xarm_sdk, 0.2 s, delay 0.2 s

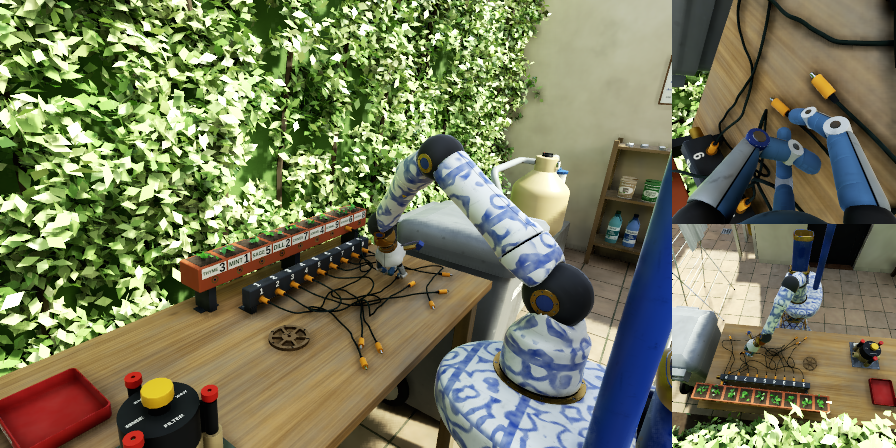R 549 -333 36, 7 -61 -79, -10 79 -61, 24, tips 0 29 102, 14 7 146, -14 8 146. Base. Camera -19 768 602, 56 -76 -32, -79 -61 4
arm.set_servo_cartesian([548.8, -333.1, 36.2, -142.4, 0.0, -173.1])
arm.set_gripper_position(145)
arm.move_thumb(0.0, 28.9, 102.0)
arm.move_index(13.6, 7.2, 146.4)
arm.move_middle(-13.9, 8.0, 146.1)
base.move(0.0, 0.0, 0.0)

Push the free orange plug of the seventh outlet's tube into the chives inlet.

arm.set_servo_cartesian([548.7, -347.3, 14.0, -142.7, 0.2, -172.4])
arm.set_gripper_position(144)
arm.move_thumb(0.0, 28.8, 102.1)
arm.move_index(13.5, 7.2, 146.5)
arm.move_middle(-14.5, 7.8, 145.9)
